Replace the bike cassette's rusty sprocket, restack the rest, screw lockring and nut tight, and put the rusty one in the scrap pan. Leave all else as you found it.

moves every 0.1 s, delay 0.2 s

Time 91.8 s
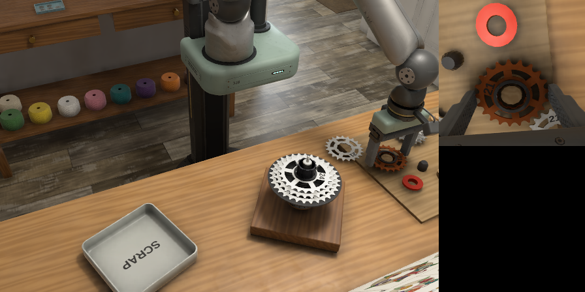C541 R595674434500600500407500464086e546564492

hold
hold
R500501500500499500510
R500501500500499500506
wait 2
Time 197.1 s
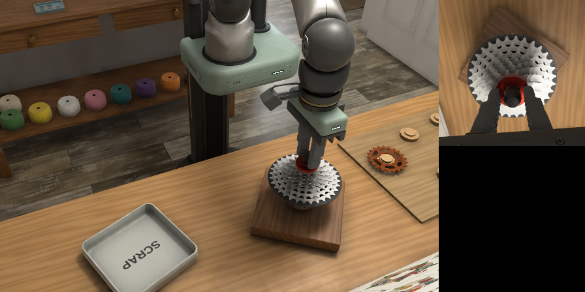C541 R541641399500600500451500587028e528562486

R500500500500444500500
R500500500500443500500
R500500500500443500500e485501496
R500500500500443500500
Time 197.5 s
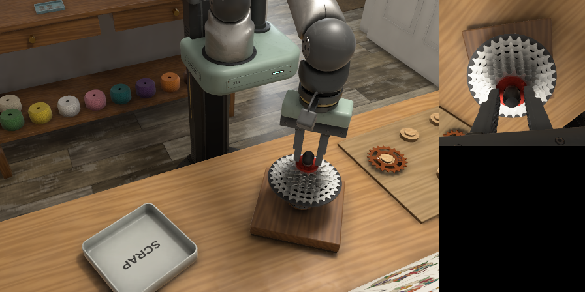C541 R541641399500600500402500520028e523561485

R500500500500443500500
R500500500500444500500
R500500500500443500500
R500500500500443500500
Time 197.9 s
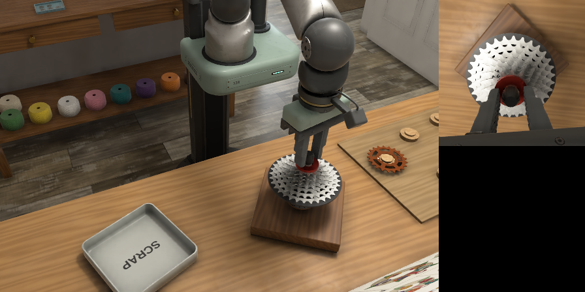C541 R541641399500600500422500437028e516562483

R500500500500444501500
R500500500500445501500
R500500500500450500500
R500500500500459500500
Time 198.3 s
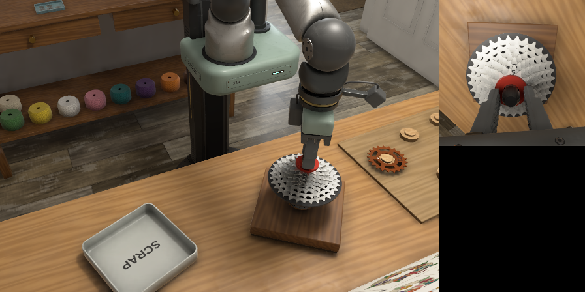C541 R541641398500600500497500400028e512563482

R500500500500470500500
R500500500500481500472
R500500500500491500500
hold
